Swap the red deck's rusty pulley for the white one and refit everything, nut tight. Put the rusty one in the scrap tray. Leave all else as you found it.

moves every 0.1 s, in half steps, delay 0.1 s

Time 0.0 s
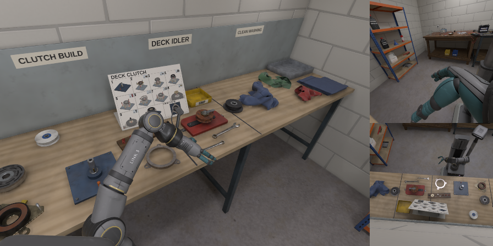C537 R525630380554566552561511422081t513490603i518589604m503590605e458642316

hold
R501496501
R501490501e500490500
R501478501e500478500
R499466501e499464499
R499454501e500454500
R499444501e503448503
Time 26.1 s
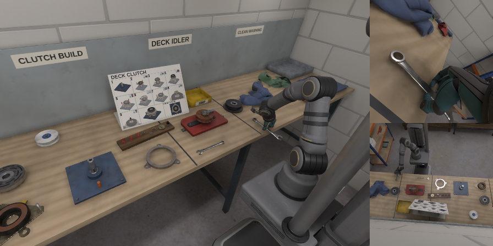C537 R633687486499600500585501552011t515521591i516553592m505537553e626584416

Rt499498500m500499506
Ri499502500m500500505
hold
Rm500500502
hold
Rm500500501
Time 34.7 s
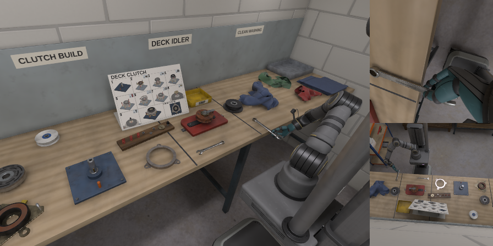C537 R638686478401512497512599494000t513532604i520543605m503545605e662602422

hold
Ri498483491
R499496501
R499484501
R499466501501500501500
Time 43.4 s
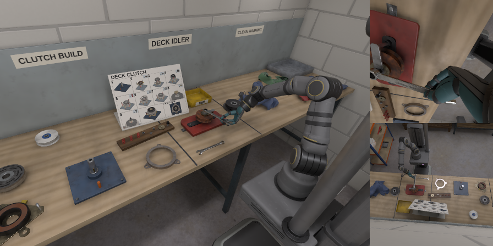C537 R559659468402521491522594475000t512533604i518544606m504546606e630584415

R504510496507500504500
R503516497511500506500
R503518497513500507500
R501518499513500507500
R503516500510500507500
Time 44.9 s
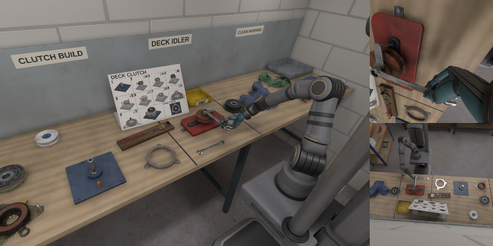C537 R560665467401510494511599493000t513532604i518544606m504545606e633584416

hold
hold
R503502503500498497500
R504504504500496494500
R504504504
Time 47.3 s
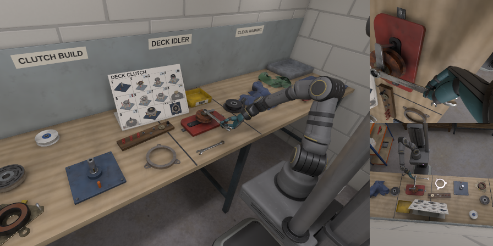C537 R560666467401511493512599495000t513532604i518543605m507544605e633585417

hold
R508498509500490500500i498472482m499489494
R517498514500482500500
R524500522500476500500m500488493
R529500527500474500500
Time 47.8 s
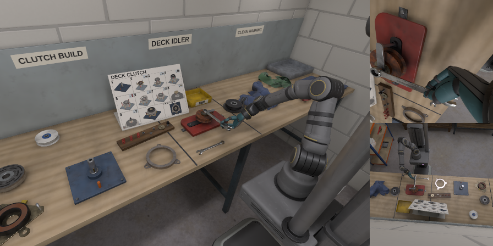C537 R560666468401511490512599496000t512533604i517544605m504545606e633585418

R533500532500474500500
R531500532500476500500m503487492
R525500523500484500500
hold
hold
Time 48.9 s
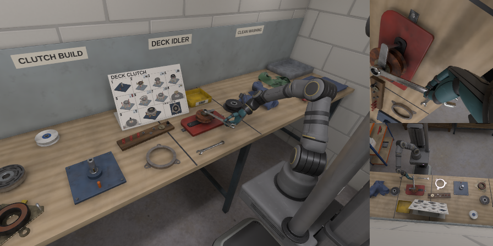C537 R565666473406511467513599499000t512533604i517543605m503545606e635591426

R533502554500458500500
R526500553500458500500
R523500553500458500500
R518500553500458500500
R513500548500460500500
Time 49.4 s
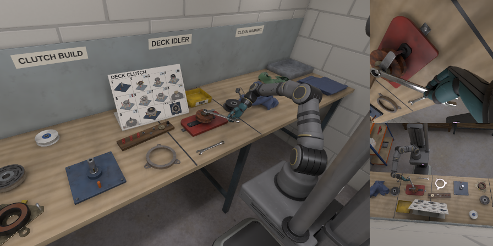C537 R571666482420512441513599502000t512532604i517543605m503544605e633603438

R509502533500472500500
R507500519500484500500
hold
R503498503
hold
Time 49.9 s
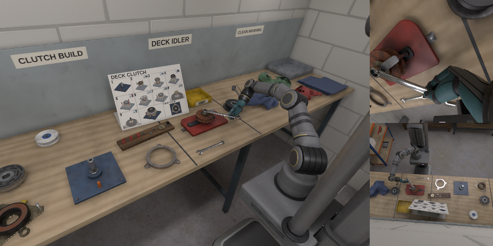C537 R573666487431512429512599504000t513532604i517543605m503545605e628615445

hold
hold
R503498497504502513500t507534480i499475484m501489494
R503496497505502526500t507531482i499476486m501490495
R506494500509500536500t507530484i499477487m501491495e541502496
R506492500509500536500t506529485i499478488m500492496
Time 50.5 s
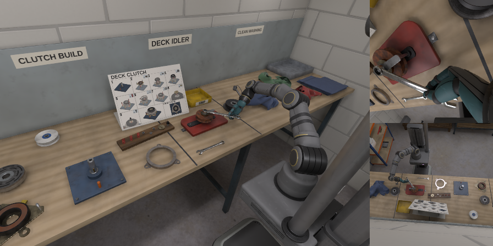C537 R573666487430507429504600506000t514532604i517544605m504544605e629615445

R504494501507500527500t505528486i499478488m500493497
Rt503527486m500494497
Rt503526487
Rt502526487i499478488m500495497
R500496500
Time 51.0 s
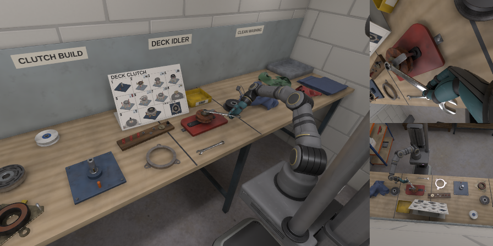C537 R573665487429500429490599510000t516533604i517545606m504543605e634616445

hold
hold
R499498499
Rt501525487
hold
hold
R499498501
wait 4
Rt501525488m501496498
R499498499
R497498497
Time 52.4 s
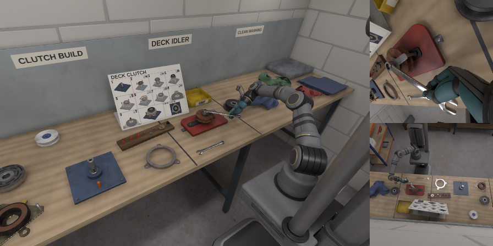C537 R573665488429500429490599509000t514532604i517545606m504543605e634616445

hold
Rt500525488m500497499
hold
hold
R500500500507500504500
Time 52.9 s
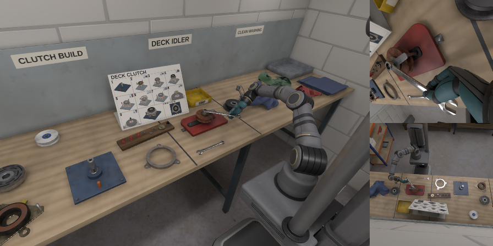C537 R573665487429500429490599509000t514532604i517545606m504543605e634616445

R500502500514500509500
R500500500
R500500500508500506500
R500498500
hold
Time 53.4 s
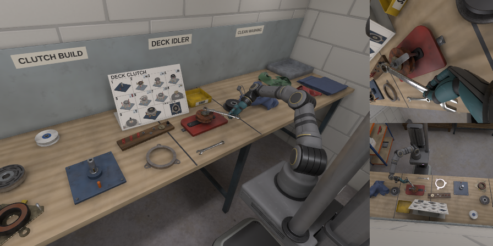C537 R573665487429501429487598515000t513532604i517544606m504544606e635614444

R501498499
R503500500
R503500500
R503500500i499479489m500495498
hold
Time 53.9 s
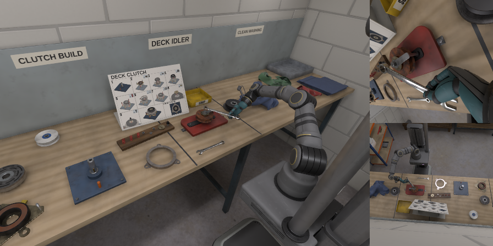C537 R573665487429502429486598516000t513532604i517544606m504544606e636614444

R501498499
R501498499
R503498500
hold
hold
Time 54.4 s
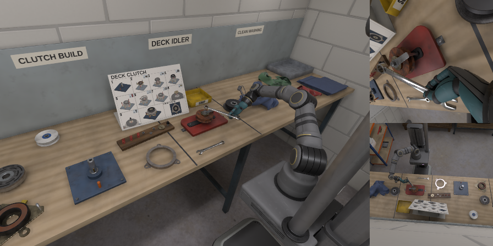C537 R573665487429502429486598516000t513532604i517544606m504545606e636614444

R501500499
hold
hold
hold
R504476501t502525488m500494497
R511456497500504500500
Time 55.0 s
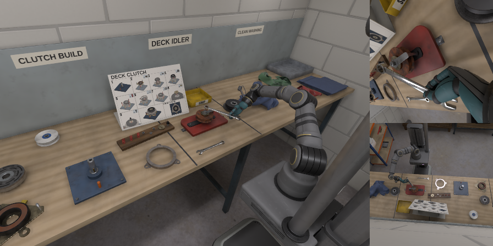C537 R574665487429502429486598516000t513532604i517544606m504545606e636614444

R537446495497512497500
R568454490496520496500
R601472486493530496500
R625486482492538494500
R639496480490542493500
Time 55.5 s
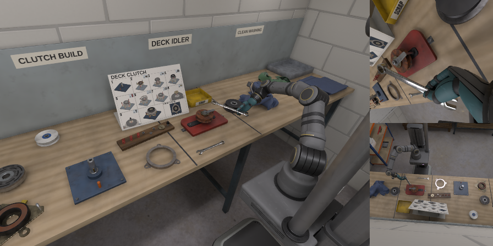C537 R585657486421502439490598515000t513532604i517544606m504544606e641606438

R645496480490542490500
R643498478490542490500e548462434
R642500480492542491500
R640502478492542491500
R635504478490542493500
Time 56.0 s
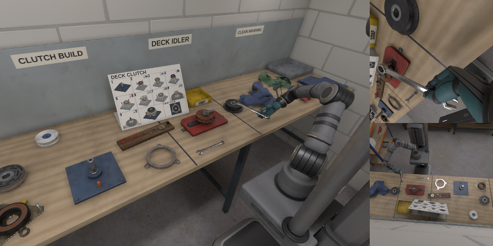C537 R614657482406504466500600510000t513532604i517544606m504544606e652596424

R619514482490536493500
R599526485492530494500
R572542488496522496500
R550554491497516497500
R530564496497510497500
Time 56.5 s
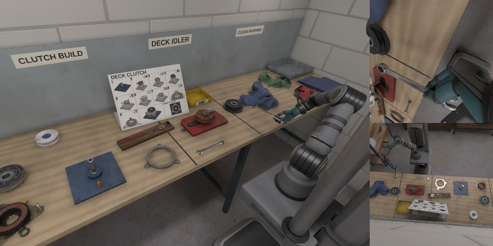C537 R636662480401507488506600504000t513532604i517544606m504544606e658594417

R517572497499506499500
R508572500
R503564500
R500542500
hold
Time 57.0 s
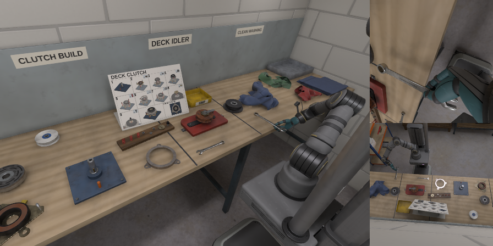C537 R639676479401507492507600503000t513532604i517544606m504544606e662599420

hold
hold
R499500501
hold
R497506500501502499500
R496520499504504499500
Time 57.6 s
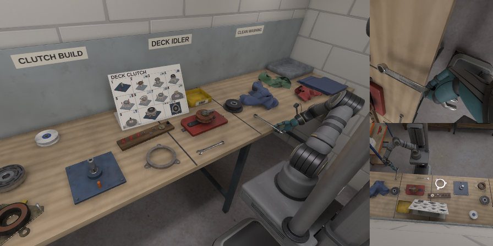C537 R639677479401507492507600503000t513532604i517544606m504544606e663601421

R496530496504506499500
R494536494504506499500
R497534497503504500500e516512499
R497528500
R499522501
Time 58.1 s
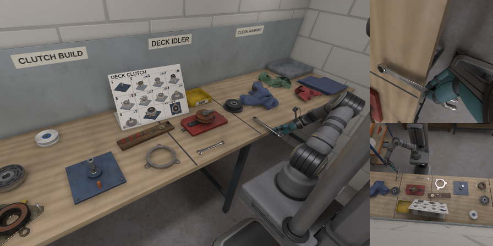C537 R638683479400508495508600505000t513532604i517544606m504544606e664602420

hold
Rt503525488m499494496
hold
hold
Rt501513495i499489495m501497499
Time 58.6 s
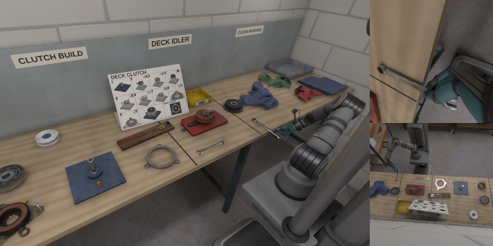C537 R638686479400508495508600505000t513532604i517544606m503544605e665604421

Rt501500500i500499500m501500500
Rt500499500i500501500m501501500
Rt500499500i500501500m500502500
Rt500498500i500502500m500502500
Rt500498500i500502500m500503500
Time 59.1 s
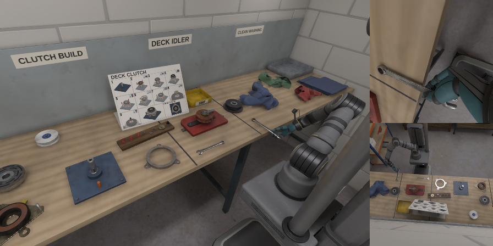C537 R638686479400508495508600505004t513530604i517547606m504547606e665604421

Rt500492500i500509499m500509500
Rt500490500i500514498m500513499
Rt500492500i500513498m500509499
Rt500496500i500505500
Ri500499501
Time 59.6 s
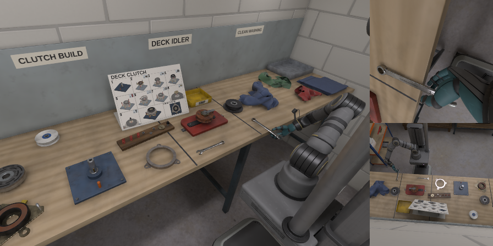C537 R638686479400508495508600505027t513521605i517561604m504559605e665604421

hold
Rm500499500
hold
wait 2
R514498500
R530498502
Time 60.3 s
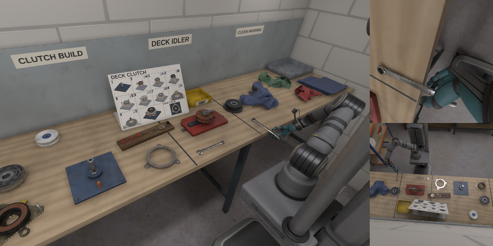C537 R638686479400508495508600505026t513520605i517559606m504558605e665604421

R547496502
R551496504
R547496502
R537496501
R523498500
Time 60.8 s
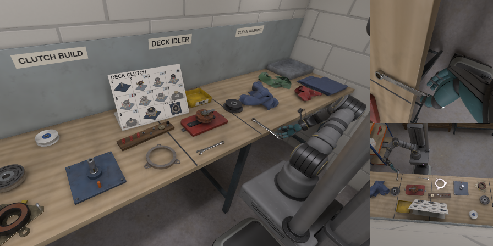C537 R647685479400508495508600505026t513520605i517559606m504558605e667606421

hold
hold
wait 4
Rt500497501i500504501m500497498
Rt500488502i499514502m500486489
Rt500478501i497524500m501481475
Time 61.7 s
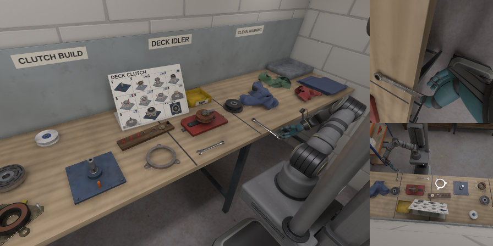C537 R649685479400508495508600505027t513519605i517559606m504558605e668607421

Rt500474498i496525497m501484467
Rm501491472
hold
hold
Rt500498499m500500496
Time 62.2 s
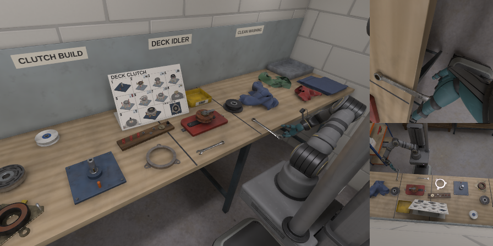C537 R649685479400508495508600505057t513492604i513587604m505537568e668607421

hold
hold
R501486501502490490500t500507501i499493501
R504472504505480482500t500513501i499488501
R504452507506466469500t500516501i500485501
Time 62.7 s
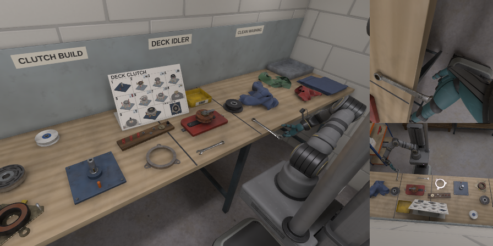C537 R649685479401509494508599505058t513491603i513587604m505536563e668606421

R504442507508458462500t500514500i500487500
R503432509509450458500t500513500i500488500
R501430507509448455500t500514500i500488500
R487430510513446456500t500509500i500491500
R469434511518448458500t501509499i501491499m500500499
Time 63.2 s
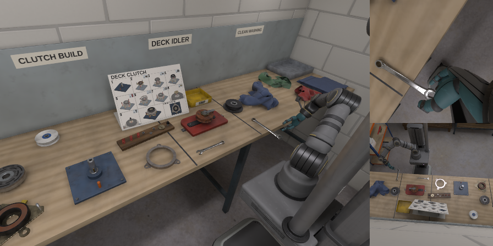C537 R651674479412534468530594517025t513513604i513566605m505536563e659599422

R436438514525450462500t500498500i500498500
R409442518529450467500t500502500i500497500
R385446522533450471500t500505499i500494499
R372448523536450471500t502522494i503479493m501500498
R367450523537452472500t500501500i499500500m500500501
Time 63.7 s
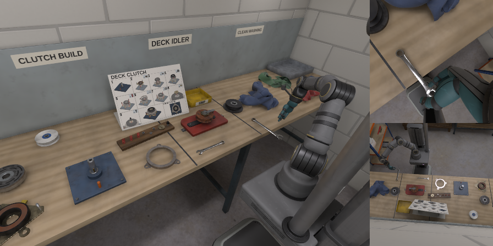C537 R639662482441562449543578546015t513520604i513558605m505536562e645588418

R365450522539452474500t501509498i501492498m500501500
R367450520539452477500t499490503i498511503m500500502
R367452520539452477500t499493502i499507502m500500501
R367460520537452481500e464490482
R365468522536450482500
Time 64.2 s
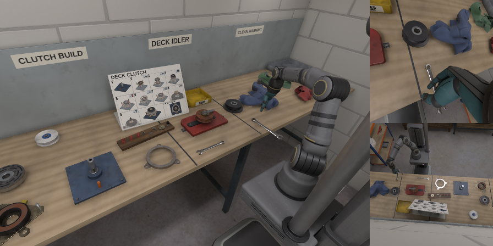C537 R613653486472584454534553577009t513524604i513555605m505536562e632582411

R365480522534450486500
R365488522533450491500
R367502520530450496500
R367510520528448500500
R367518520525448503500
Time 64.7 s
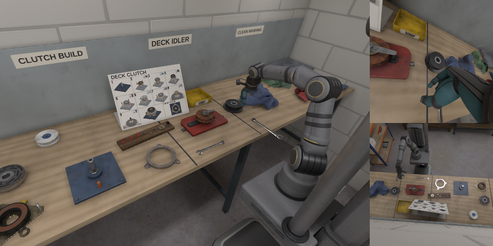C537 R588649491494595469510532594013t513521605i513557605m505536563e625582412

R367522520525448503500
R367526520524448505500
R370526520524448505500
R375526521523450506500
R385524519523454506500e469542549
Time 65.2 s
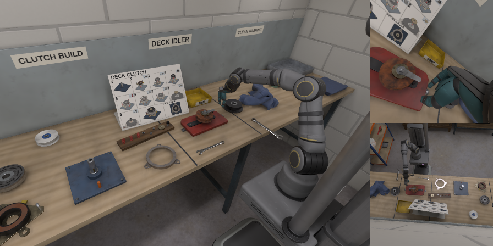C537 R558654496502599487470513595013t513521605i513557605m505536563e619587421

R405520517518462505500e474538542
R428514512514470503500
R457508508508482503500
hold
hold
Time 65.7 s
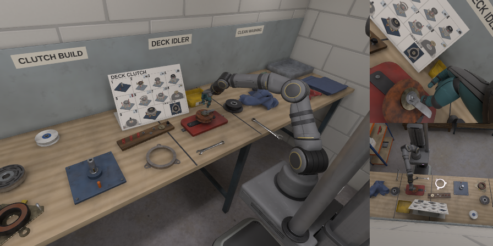C537 R539657499501600499446501584013t513521605i513557605m505536563e614594429

hold
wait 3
R503500503
hold
hold
hold
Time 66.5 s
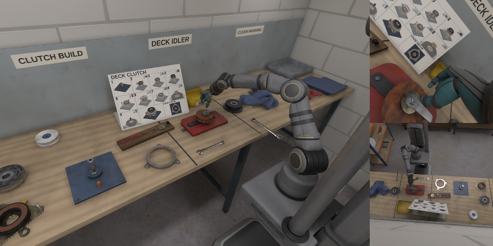C537 R539658500500600500445500584013t513521605i513557605m505536563e614594429

hold
R490512493
R479524487
R472530483
R473530481
R483526488
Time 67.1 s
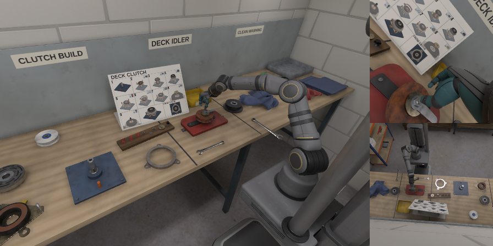C537 R536661498500600500445500584013t513521605i513557605m505536563e612595429

R492522494
R507514502
R518512507
R527502508
R531500506
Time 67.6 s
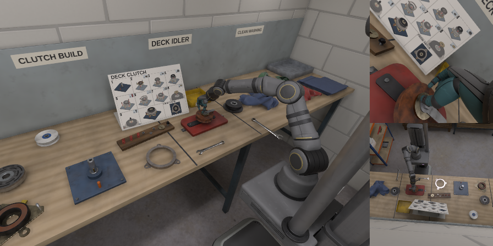C537 R534665497500600500445500584013t515522604i513557605m505536563e610596429

R528500512t495498500
R524500519t493498500
R524500527t490499500
R528500526t489502499
R540500495t488507499
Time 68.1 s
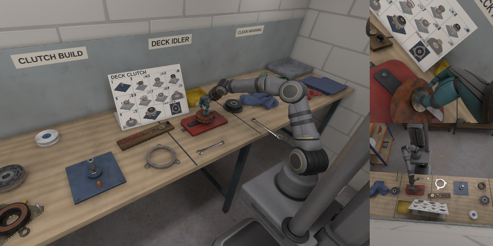C537 R538665498500600500445500584020t519514605i513557605m505536563e613595429

R542500460t493509498
R528498448t501503500
R505498462t504501500
R485500484t505500501
R476500495
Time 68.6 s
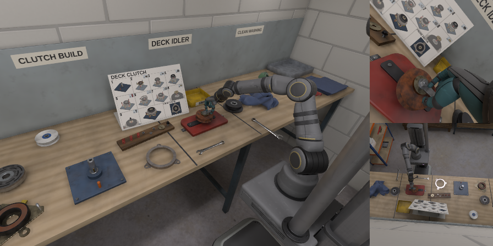C537 R545665493500600500445500584013t510521604i513557605m505536563e616590424

R476500490
R479500481
R481500474
R476500478i501493499
R464500509i502490499
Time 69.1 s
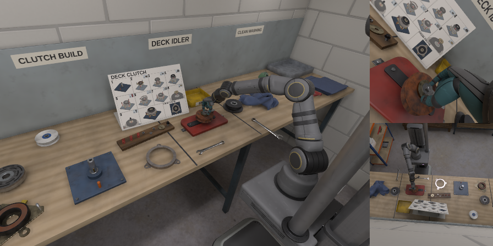C537 R541665492500600500446500584017t513521605i512565606m505536563e614590424

R458498543i501490499
R474500553i501496499
R498500541i500501500
R520500517
R527498508
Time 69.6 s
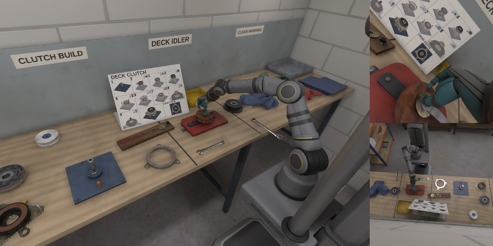C537 R535665496500600500445501584013t514521605i513555605m505536563e610595429

R525500512
R522500520t493500499
R524500527t491501499
R529500525t489503498e520506512
R540500495t488509498
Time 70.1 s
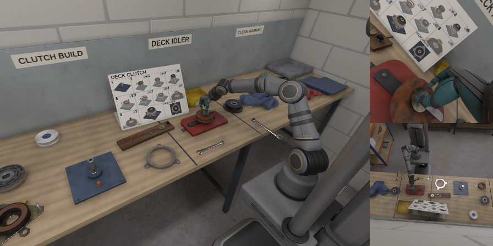C537 R538665498500600500445500584020t520514605i513557605m505536563e612595429

R543498458t493510498
R528498445t501503500
R505498459t504500501
R483500483
R475500497
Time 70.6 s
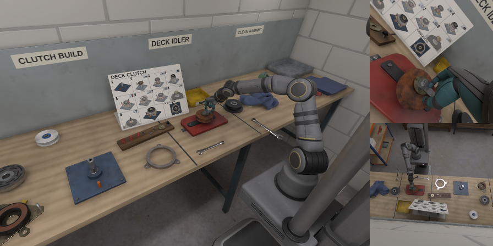C537 R545665493500600500445500584012t510522604i513557605m505536563e617590425

R475500491
R479500481
R481500474
R479500478i501494499
R466500511i502491499
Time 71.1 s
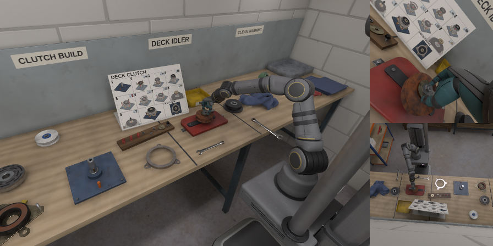C537 R541664491500600500445500584017t512521604i512565606m505536563e614590424

R460500545i501490499
R472500555t501500500i500495499
R497500540i499500500
R518498516i499502500
R527498508
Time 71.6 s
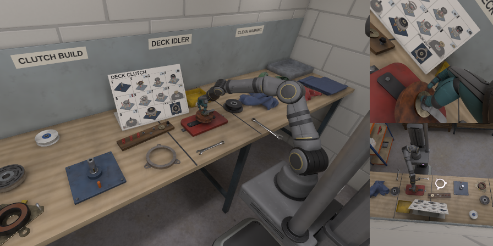C537 R535665496500600500445501584012t513521605i513555605m505536563e610595429

R525500512t496501500
R522500520t493500500
R522500526t491501499
R525500529t489505499
R521500524t489510498
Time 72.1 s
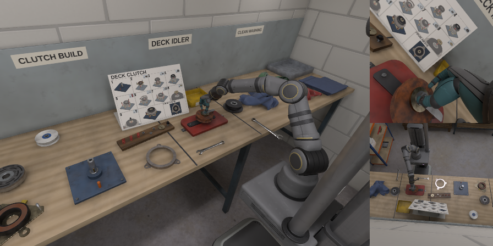C537 R538664498500600500445500584021t519513605i513557605m505536563e612595429

Rt494511498
Rt501503499
Rt504499500
R501500501t504498501
hold
